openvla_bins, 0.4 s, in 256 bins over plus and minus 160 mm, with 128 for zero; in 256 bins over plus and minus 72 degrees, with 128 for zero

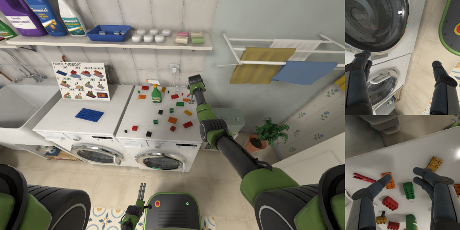R 156 -124 962, 0 62 78, -22 76 -61, 46, tips 0 -32 145, 12 31 146, -12 31 146. L -220 598 907, 0 -13 99, 0 99 13, 126, tips 0 75 145, 12 -74 147, -12 -74 147. Base. Head 0 52. Camera 1595, 0 -62 -78

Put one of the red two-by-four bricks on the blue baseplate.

129 128 128 128 128 128 92 128 128 128 128 128 128 128 128 128 128 128 128 128 128 128 255 128 128 128 128 128 128 128 128 128 136 84 137 128 128
